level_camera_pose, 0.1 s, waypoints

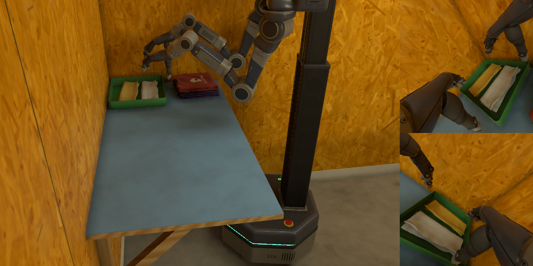R -211 585 1743, -24 97 1, -96 -24 -12, 96, tips 15 -10 124, 21 103 125, 4 104 126, -12 103 122, -28 103 103. L -193 588 1562, -22 96 18, 90 27 -33, 96, tips 15 9 124, 21 -104 124, 4 -104 126, -13 -104 122, -28 -103 103. Base. Camera 1564, 0 50 87, 100 1 0
R447646686476597501404476488096t500500500i500500500m500500500r500500500l500500500 L452647641478596518590527467096t500500500i500500500m500500500r500500500l500500500 B500500500

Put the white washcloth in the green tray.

R450642682473596499404473489096t500499500i500501499m500501500r500501499 L454642636477596517591528468096t500501500i500500501m500499500
